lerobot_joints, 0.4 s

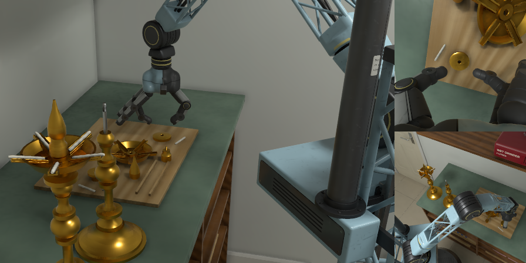R joints -13 44 9 96 -9 41 -43, 727 235 71, 0 0 -100, 36 93 0, 55, tips 0 -40 163, 30 125 157, 0 38 165, -30 125 157. Torso joints 547. Base. Camera -689 796 756, 81 -39 -43, -42 -91 3
{"j1.pos": -13.3, "j2.pos": 43.7, "j3.pos": 8.5, "j4.pos": 96.1, "j5.pos": -9.1, "j6.pos": 40.7, "j7.pos": -42.7, "grip.pos": 36, "thumb_x.pos": 0.0, "thumb_y.pos": -40.1, "thumb_z.pos": 163.2, "index_x.pos": 30.3, "index_y.pos": 124.6, "index_z.pos": 157.0, "middle_x.pos": 0.0, "middle_y.pos": 38.1, "middle_z.pos": 165.4, "ring_x.pos": -30.3, "ring_y.pos": 124.6, "ring_z.pos": 157.2, "t1.pos": 546.9, "forward.pos": 0.0, "left.pos": 0.0, "turn_left.pos": 0.0}

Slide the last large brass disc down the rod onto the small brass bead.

{"j1.pos": -13.7, "j2.pos": 46.2, "j3.pos": 8.1, "j4.pos": 96.3, "j5.pos": -9.6, "j6.pos": 38.0, "j7.pos": -42.2, "grip.pos": 36, "thumb_x.pos": 0.0, "thumb_y.pos": -40.8, "thumb_z.pos": 163.3, "index_x.pos": 30.3, "index_y.pos": 124.8, "index_z.pos": 157.4, "middle_x.pos": 0.0, "middle_y.pos": 38.3, "middle_z.pos": 165.7, "ring_x.pos": -30.3, "ring_y.pos": 124.0, "ring_z.pos": 157.9, "t1.pos": 546.9, "forward.pos": 0.1, "left.pos": 0.0, "turn_left.pos": 0.0}
